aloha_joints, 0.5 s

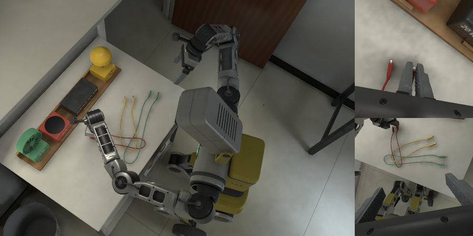R joints 80 80 -23 130 -57 106 -131, 277 -266 348, 34 31 -89, 25 -94 -23, 110. L joints 71 -2 -70 51 58 -80 56, 576 -43 34, 21 -13 -97, 9 -99 15, 7. Torso joints 330. Base. Camera 214 473 1516, 0 -42 -91, -96 -27 12
[1.230, -0.040, -1.224, 0.898, 1.005, -1.389, 0.972, 0.06, 1.402, 1.389, -0.397, 2.268, -0.996, 1.858, -2.280, 1.00, 0.330, 0.000, 0.000, 0.000]

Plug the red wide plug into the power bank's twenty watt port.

[1.302, 0.081, -1.152, 1.184, 1.053, -1.489, 1.114, 0.00, 1.326, 1.457, -0.397, 2.285, -0.980, 1.788, -2.352, 1.00, 0.330, 0.000, 0.000, 0.000]
